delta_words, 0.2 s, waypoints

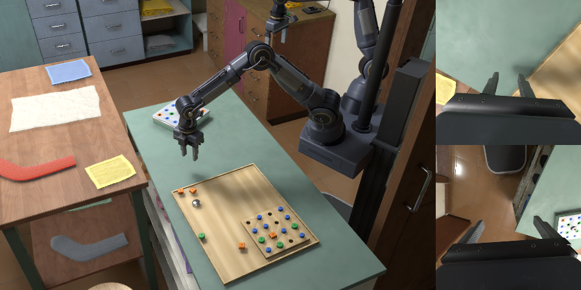R 254 849 1734, 0 100 0, -67 0 -74, 110. L -115 1068 1234, 0 100 0, 84 0 -55, 42. Base. Camera 1157, 0 64 77, 100 1 0

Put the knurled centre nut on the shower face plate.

R right 0 tipaway 0 L right 16 up 1 near 99 ccw 2 B500500500
